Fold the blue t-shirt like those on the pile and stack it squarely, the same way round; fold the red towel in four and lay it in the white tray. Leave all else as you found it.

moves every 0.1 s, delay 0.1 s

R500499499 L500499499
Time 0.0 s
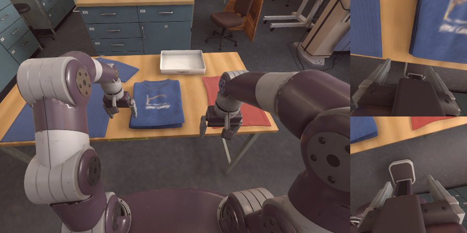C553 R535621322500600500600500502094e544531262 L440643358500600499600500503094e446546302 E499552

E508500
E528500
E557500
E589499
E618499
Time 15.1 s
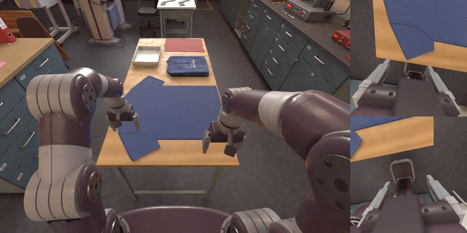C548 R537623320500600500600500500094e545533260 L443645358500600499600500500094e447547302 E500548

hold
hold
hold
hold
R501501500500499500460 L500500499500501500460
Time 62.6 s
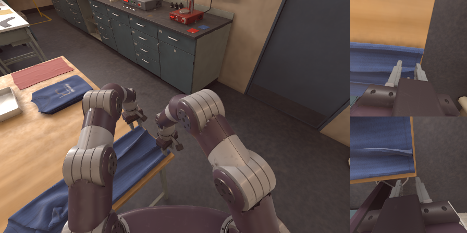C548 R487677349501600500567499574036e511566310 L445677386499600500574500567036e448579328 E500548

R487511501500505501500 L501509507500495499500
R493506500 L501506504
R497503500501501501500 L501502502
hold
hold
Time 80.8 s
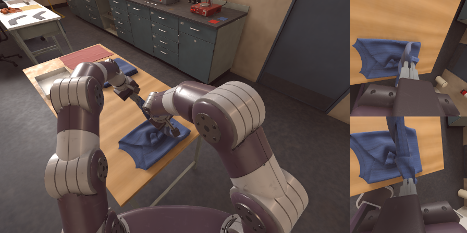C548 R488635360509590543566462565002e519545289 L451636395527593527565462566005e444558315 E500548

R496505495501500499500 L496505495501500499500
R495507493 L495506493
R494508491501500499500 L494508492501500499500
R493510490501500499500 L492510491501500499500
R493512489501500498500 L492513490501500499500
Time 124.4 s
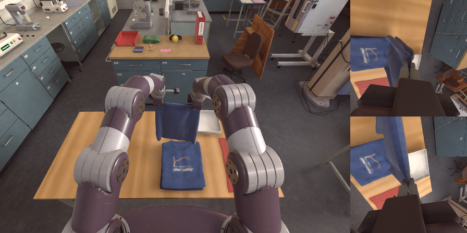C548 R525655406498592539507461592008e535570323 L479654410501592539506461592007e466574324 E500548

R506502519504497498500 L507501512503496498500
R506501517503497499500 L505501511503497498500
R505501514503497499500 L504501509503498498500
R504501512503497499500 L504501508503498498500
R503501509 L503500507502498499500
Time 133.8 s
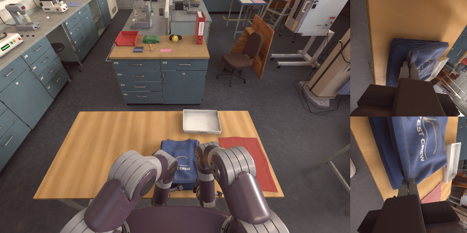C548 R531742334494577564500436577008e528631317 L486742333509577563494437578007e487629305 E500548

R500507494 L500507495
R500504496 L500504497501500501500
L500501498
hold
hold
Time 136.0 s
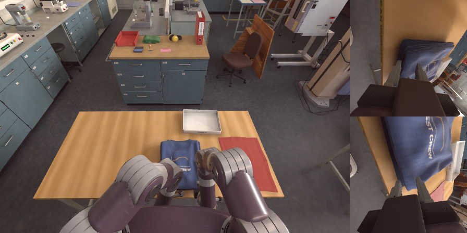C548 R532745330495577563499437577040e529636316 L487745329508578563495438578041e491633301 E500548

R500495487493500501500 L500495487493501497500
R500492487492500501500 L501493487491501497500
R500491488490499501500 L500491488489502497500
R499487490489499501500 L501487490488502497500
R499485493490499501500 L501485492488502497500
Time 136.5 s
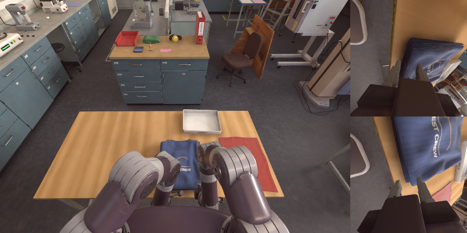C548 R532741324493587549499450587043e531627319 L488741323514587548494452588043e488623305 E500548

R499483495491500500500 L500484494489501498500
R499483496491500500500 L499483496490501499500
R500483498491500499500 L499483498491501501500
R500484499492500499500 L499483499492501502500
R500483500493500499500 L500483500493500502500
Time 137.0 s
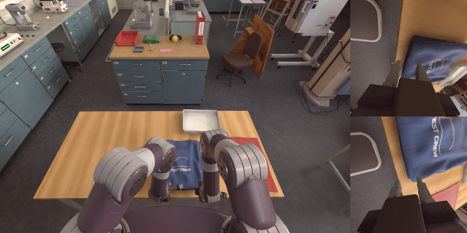C548 R533733322494593536499464593043e532615322 L488733321516593533495467594043e485612310 E500548

R500483500493499499500 L500483501493500502500
R500485501494499500500 L499485501494500502500
R499488502496500500500 L499487502496500502500
R499491501497500499500 L499491501497500501500
R500494501498500499500 L500494501
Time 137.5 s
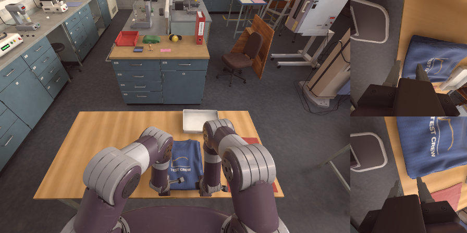C548 R532726323495596526498474596043e532603323 L488726321513596523496477597043e483601312 E500548

hold
R500498499
R499499499
hold
hold
R500499499 L499499499
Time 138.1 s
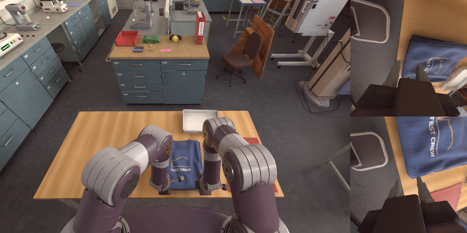C548 R533725323495597525498475597043e532602323 L488725322513597523496478597043e483600312 E500548

hold
Re501499500 Le500500499
L500499499
hold
Re501499500 Le500500499
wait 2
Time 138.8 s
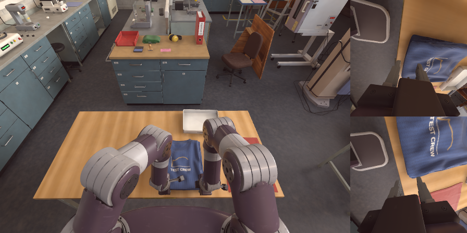C548 R533725323495597525498475597043e533601323 L488725322513597523496478597043e482599312 E500548

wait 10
R500498499
hold
R499499499
hold
hold
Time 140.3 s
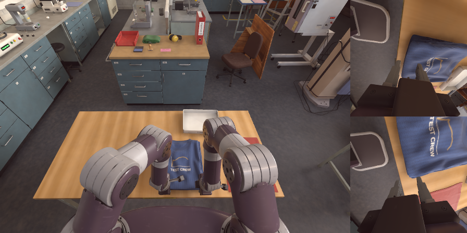C548 R532724323495597525498475597043e532601323 L488724322513597523496478597043e482599312 E500548

B500499500
B499495500
B498489501
B497482502
B495474502
B494467502
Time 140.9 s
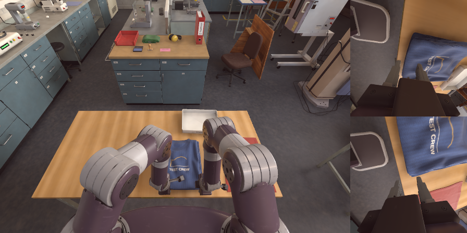C548 R533724323495597525498475597043e536601322 L489725322513597523496478597043e486599311 E500548

B493460503
B492455504
B491450504
B490444504
B489439505
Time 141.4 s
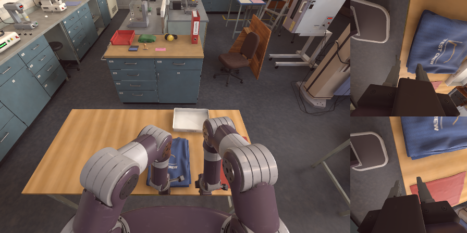C548 R533724323495597525498475597043e536601322 L488725322513597523496478597043e486599311 E500548

B489436505
B489433505
B488430506
B487429506
B487428505
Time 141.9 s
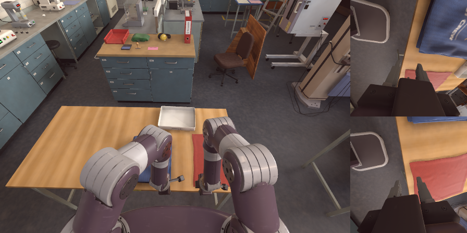C548 R532724323495597525498475597043e536601322 L488725322513597523496478597043e486599311 E500548

B488428505
B488428506
B488429506
B488432505
B488435505
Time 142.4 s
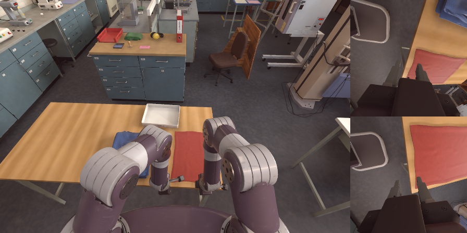C548 R532724323495597525498475597043e535601322 L488724322512597523496478597043e485599311 E500548

B489438505
B490442505
B491448504
B491452504
B493458503
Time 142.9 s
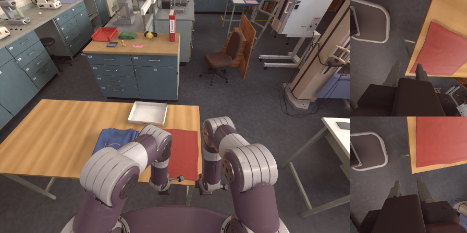C548 R532724323495597525498474597043e534601323 L487724322512597523496478597043e484599311 E500548

B494465503
B495472502
B496478502
B497486501
B499493501
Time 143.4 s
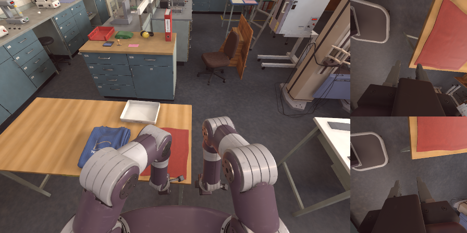C548 R532724323495597525498474597043e531601323 L487724322512597523496478597043e481599312 E500548

B500496502
B502494506
B503489513
B505482520
B506476526
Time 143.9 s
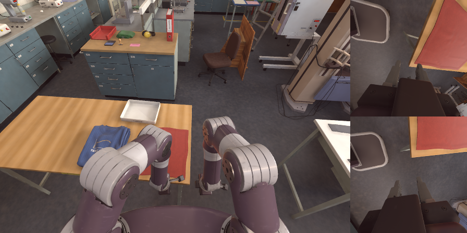C548 R533724323495597525498474597043e534601323 L489725322513597523496478597043e484599312 E500548

B507471532
B509466538
B511460544
B513456549
B514452554
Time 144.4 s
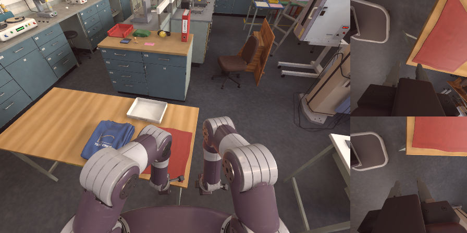C548 R533724324495597525498474597043e534601325 L488724322513597523496478597043e484599312 E500548

B516447559
B517443563
B518439567
B519437571
B520435573
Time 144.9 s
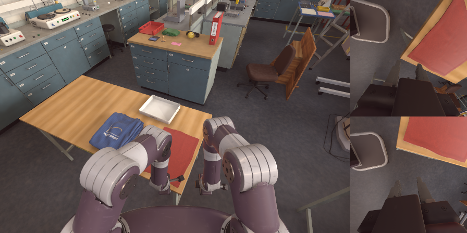C548 R533724324495597525498474597043e534601325 L488724322513597523496478597043e484599313 E500548

B521432576
B522430578
B522429579
B523428580
B523427581
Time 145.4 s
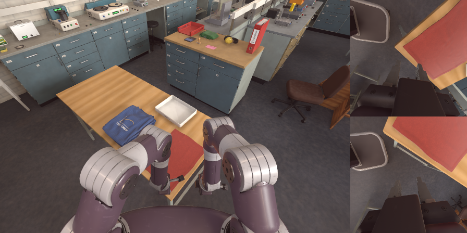C548 R532724324495597525498474597043e534601325 L488724322513597523496478597043e484599313 E500548

B523428582
B522429580
B522430578
B521431577
B521433575
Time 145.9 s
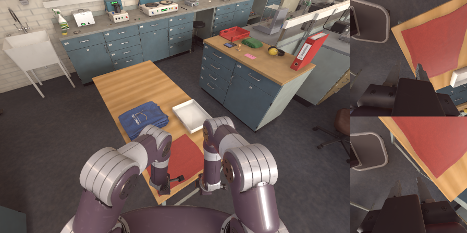C548 R532724324495597525498474597043e533601325 L488724322512597523496478597043e483599313 E500548

B520435573
B519438569
B518441565
B517445562
B515449557
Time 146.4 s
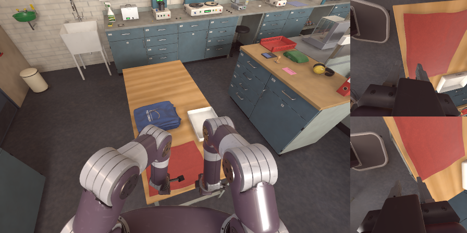C548 R532724323495597525498475597043e533601325 L487724322512597523496478597043e483599312 E500548

B513452553
B512457547
B511463542
B509468536
B507473530
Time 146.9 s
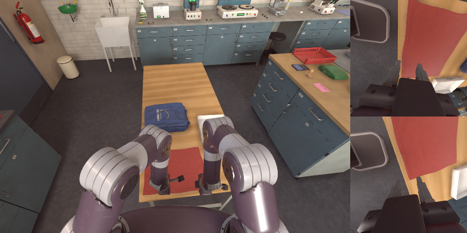C548 R532724323495597525498475597043e532601324 L487724322512597523496478597043e482599312 E500548

B506478524
B504483518
B502489512
hold
hold
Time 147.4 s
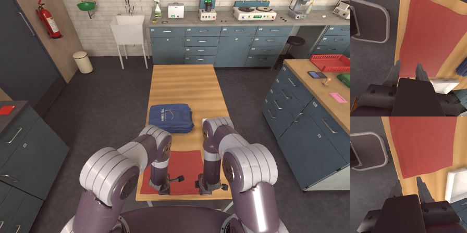C548 R532724323495597525498475597043e531601322 L487724322512597523496478597043e481599311 E500548

hold
hold
hold
hold
R501499502 L498499502500500501500
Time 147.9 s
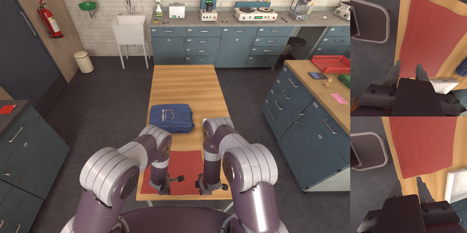C548 R533724323495597525498475597043e533601323 L488725322513597523496478597043e483599312 E500548

R500499505499500500500 L495499505499500501500
R500499509498500499500 L490499509498500502500
R500499513496500499500 L487499514498500503500
R501499518496501499500 L483499519497500504500
R502499522496501499500 L480499523497500504500
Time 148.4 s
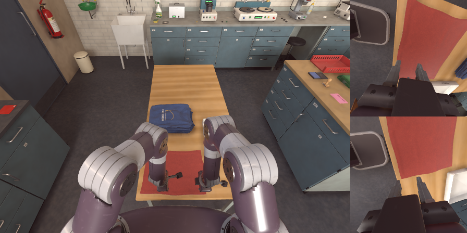C548 R533724328496598522498478598043e534599324 L484724327509598520497480598043e477598316 E500548

R502499525495500499500 L479498526497500504500
R502498526495500499500 L478498526496500504500
R502498525495500499500 L478498526496499503500
R502498525495500499500 L478498526496499503500
R501498526495500499500 L478498525495500503500
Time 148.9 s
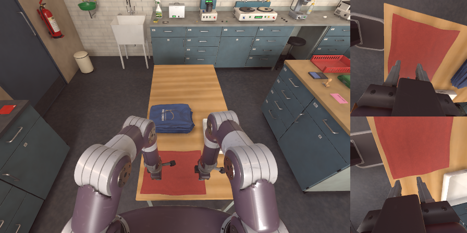C548 R534724342498599513498487599043e536598327 L473724340503599513497488599043e467598322 E500548

R502499526495500499500 L478498525495500502500
R502499525495500499500 L477498525496500502500
R502498523496500500500 L479498524496500502500
R501498520496500500500 L482497521496500501500
R501498515497500499500 L486498516497500501500
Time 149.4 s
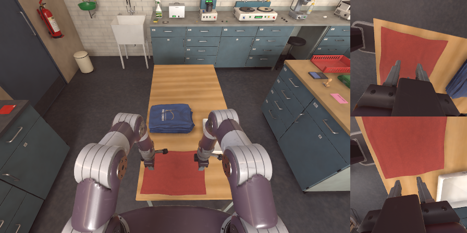C548 R535724354499600504498496600043e538600330 L463724353501600504498496600043e460600326 E500548

R501498511498500499500 L490498511498500501500
R501499507499500500500 L494498507499500501500
L497499502499500500500
R500499500
hold
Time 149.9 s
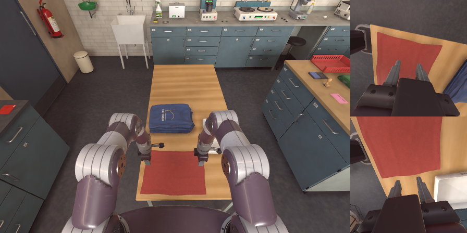C548 R536724359500600500498500600043e538602331 L458723359500600500498500600043e456603328 E500548

hold
R500500499
R500504499 L500503499e500507497
R500511499 L500511499e500515497
R500518498e500522497 L500519499e500522499
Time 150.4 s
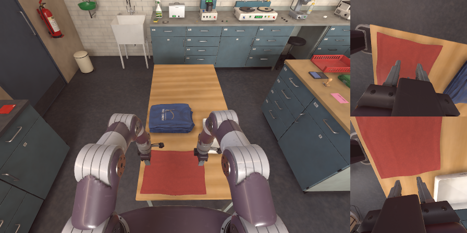C548 R536723360500600500498500600043e538601331 L458723359500600500498500600043e456602328 E500548

R500524499e500527498 L500524499e501526500
R500528499e500531500 L500528499e501530501
R500530499e500532501 L500530499e501531501
R500527499e500529501 L500527500e500529501
R500523499e500525500 L500523499e500525500
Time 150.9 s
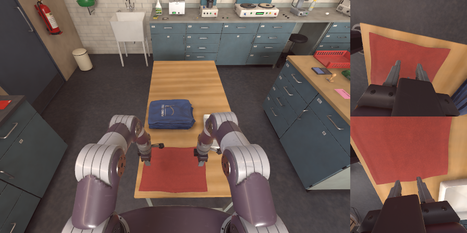C548 R536725359500600500498500600043e538604331 L458725359500600500498500600043e456605328 E500548

R500517499e500520500 L500517498e500520499
R500510499e501514499 L500510498e500513499
Re500507499
hold
hold
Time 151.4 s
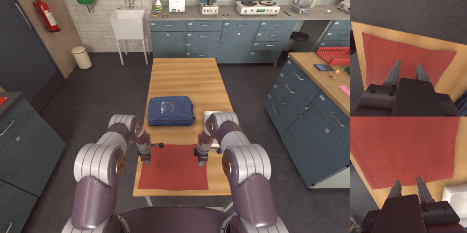C548 R536724360500600500498500600043e538603330 L458724359500600500498500600043e456603327 E500548

hold
hold
R500501499 L500501499
R500503499 L500504499
R500507499 L500507499
R500510499 L500510499
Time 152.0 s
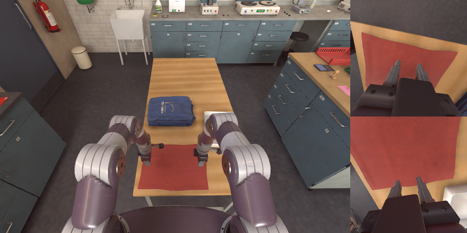C548 R536725360500600500498500600043e538604330 L458725359500600500498500600043e456604328 E500548

R500513498 L500514499
R500515498 L500516500
R500516498500500500500 L500517499
R500516498 L500517499
R500514499 L500514499
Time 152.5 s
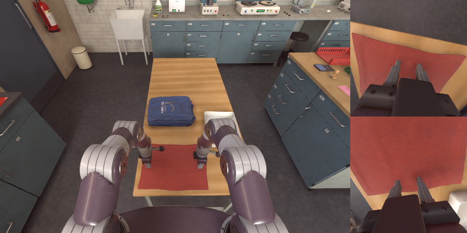C548 R536734359500600500498500600043e538613331 L458734359500600500498500600043e456614328 E500548

R500511499 L500511498
R500507498 L500508499
R500504499 L500505499
R500504499
hold
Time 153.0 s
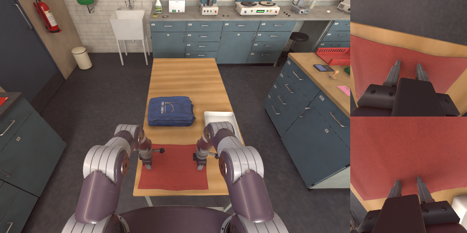C548 R535737360500600500498500600043e538616332 L458738360500600500498500600043e456617329 E500548

hold
R500504499499500500492 L500504499500500500493
hold
hold
hold
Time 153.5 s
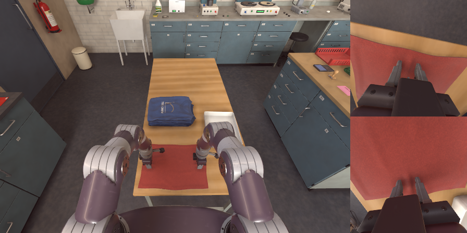C548 R535737360500600500498500600035e538616332 L458737360500600500498500600036e456617329 E500548

R500504498500499500492 L500504499500500500491
hold
hold
hold
R500504497499500500492 L500504499500500500492
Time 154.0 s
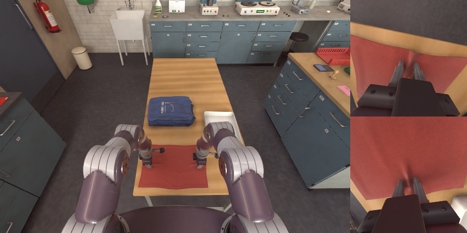C548 R535737361500600500497500600028e538616332 L458737360500600500498500600028e456617329 E500548

hold
L500504498
hold
R500504497499500500492 L500504498500500500492
hold
hold
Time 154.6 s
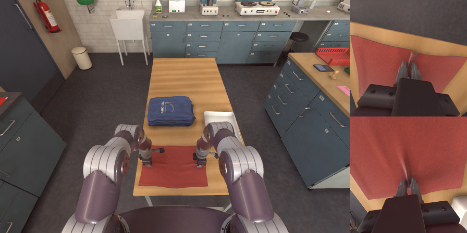C548 R535737360500600500497500600014e538616332 L458737360500600500497500600014e456617329 E500548

hold
R500503497500500500493 L500504498500500500493
R500503497500500500493 L500504498500500500493
hold
hold
hold
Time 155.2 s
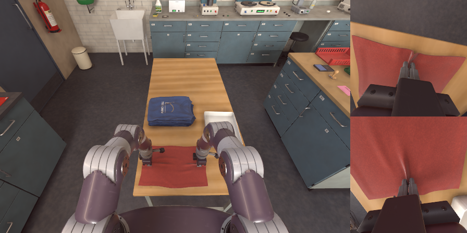C548 R535737360500600501497499600007e538616331 L458737360500600500497500600007e456617329 E500548

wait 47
R501502497 L500502498
R501499497 L500499498
R500495497 L500496498
R500491498 L500491498500500500490
R501485499 L500485498
R501482498 L500482498
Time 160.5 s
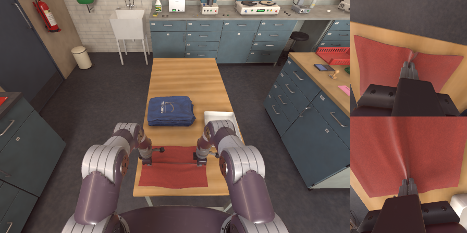C548 R536733359500600500497500600006e538612330 L458734358500600500497500600004e456613328 E500548

R500479500 L500479500
R500477501 L500476500
R500475501 L500475500
R500474502 L500474501500500500500
R500473503501500500500 L500473502501500500500
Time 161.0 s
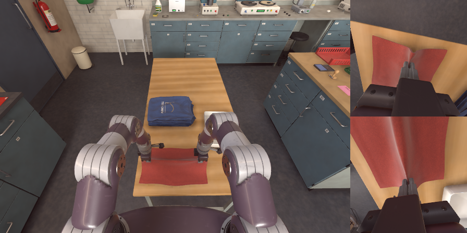C548 R536721360500600500497500600006e538600330 L458722359500600501497499600004e456602327 E500548

R500473504502500500500 L500473504502500500500
R500473505 L499473505
R500474506501500500500 L499473507501500500500
R500475508502500500500 L500475508502500500500
R500477509502500500500 L500477510
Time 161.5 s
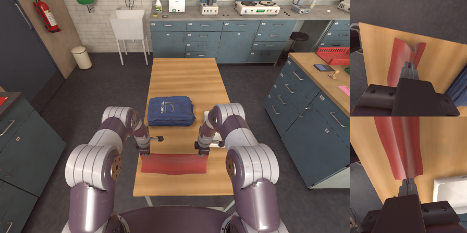C548 R536707363500600504497496600006e539589327 L458708363500600504497496600004e455590325 E500548

R500479511503500500500 L500479511503500501500
R500482513504500500500 L499482513504500501500
R500485516504500500500 L499485515505500500500
R499486519505500500500 L499486519505500500500
R499489520505500500500 L500488520505500500500
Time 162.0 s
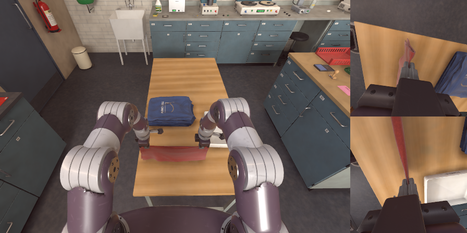C548 R535698372500599510497490599006e539583326 L458699371500599511497489599004e455585324 E500548

R499491519505500500500 L500491518505500500500
R500493515 L500493516504500500500
R500494512503500500500 L499494513503500500500
R500496509 L499496509503500500500
R500498506502500500500 L500497505
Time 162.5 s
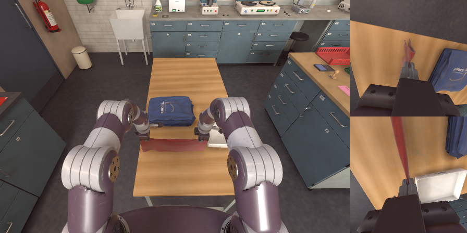C548 R535695380500599516497484599006e539584327 L457696379500599517497483599004e455585325 E500548

hold
R500499500
hold
hold
hold
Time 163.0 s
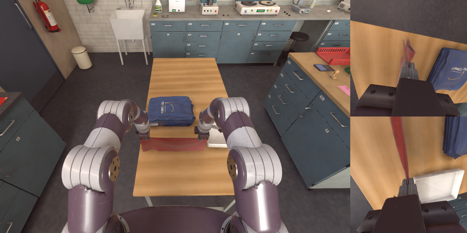C548 R535695381500599517497483599006e539584327 L458695380500599517497483598004e455585325 E500548

hold
hold
hold
hold
hold
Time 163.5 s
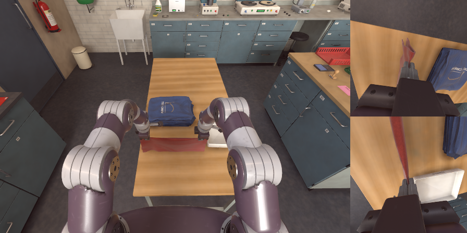C548 R535695381500599517497483599006e539584327 L458696380500599517497483598004e455585325 E500548

hold
hold
hold
hold
hold
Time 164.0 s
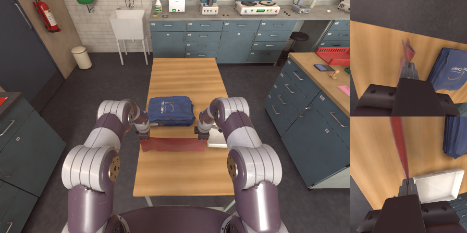C548 R535695381500599517497483599006e539584327 L458696380500599517497483598004e455585325 E500548

hold
hold
hold
hold
hold
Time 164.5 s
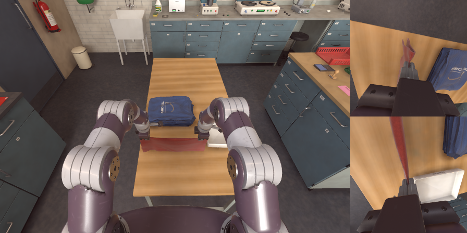C548 R535695381500599517497483599006e539584327 L458696380500599517497483598004e455585325 E500548

R500501498 L500501498501500500500
R500503497501500500500 L500503498
R500505496502500500500 L500505496502500500500
R501507495503500500500 L500507495503500500500
R501510493504500501500 L500510493504500500500
R501513491504500501500 L500513491504500500500
